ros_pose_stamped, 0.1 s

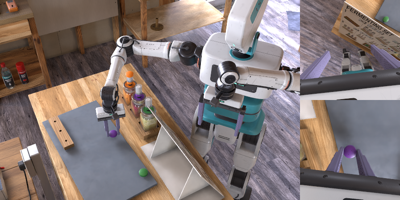R 387 -489 48, 0 0 -100, 61 -79 0, 39. L 440 18 375, 0 0 -100, 0 -100 0, 128. Base. Camera 1362 165 1374, -66 -30 -69, -41 91 -1
right_pose: {position: {x: 0.3866, y: -0.4889, z: 0.0477}, orientation: {x: 0.947, y: 0.321, z: 0.002, w: 0.002}}
right_gripper: {position: 0.0390}
left_pose: {position: {x: 0.4402, y: 0.0178, z: 0.3750}, orientation: {x: 1.000, y: 0.001, z: 0.001, w: 0.000}}
left_gripper: {position: 0.1280}
base: {forward: 0.0000, left: 0.0000, turn_left: 0.000}

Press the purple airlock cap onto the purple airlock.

right_pose: {position: {x: 0.3867, y: -0.4890, z: 0.0482}, orientation: {x: 0.947, y: 0.321, z: 0.002, w: 0.002}}
right_gripper: {position: 0.0291}
left_pose: {position: {x: 0.4402, y: 0.0177, z: 0.3747}, orientation: {x: 1.000, y: 0.001, z: 0.000, w: 0.000}}
